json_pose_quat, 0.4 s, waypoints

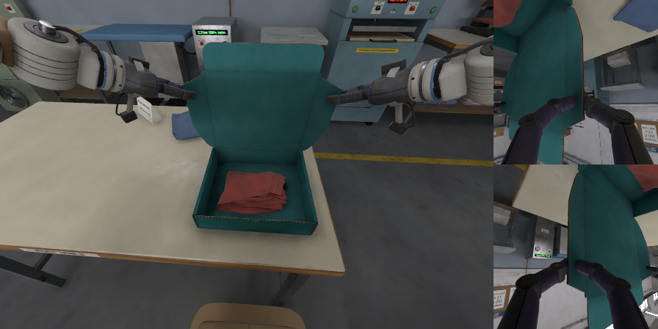R 536 -172 259, 67 55 -50, -63 77 1, 0, tips 0 -11 147, 0 6 145. L 541 167 259, 65 -57 -50, 66 75 0, 0, tips 0 10 147, 0 -7 144. Base. Camera 115 5 456, 70 4 -71, 6 -100 0
{"right": {"position": [0.536, -0.172, 0.259], "rotation": [0.470, -0.289, 0.816, 0.170], "gripper": 0.000, "thumb": [0.000, -0.011, 0.147], "index": [0.000, 0.006, 0.145]}, "left": {"position": [0.541, 0.167, 0.259], "rotation": [0.468, 0.304, 0.811, -0.175], "gripper": 0.000, "thumb": [0.000, 0.010, 0.147], "index": [0.000, -0.007, 0.144]}, "base": [0.000, 0.000, 0.000]}

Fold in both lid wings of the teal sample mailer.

{"right": {"position": [0.528, -0.160, 0.259], "rotation": [0.479, -0.232, 0.835, 0.135], "thumb": [0.000, 0.001, 0.142], "index": [0.000, -0.001, 0.142]}, "left": {"position": [0.533, 0.155, 0.259], "rotation": [0.478, 0.247, 0.831, -0.142], "thumb": [0.000, -0.002, 0.141], "index": [0.000, -0.002, 0.142]}}
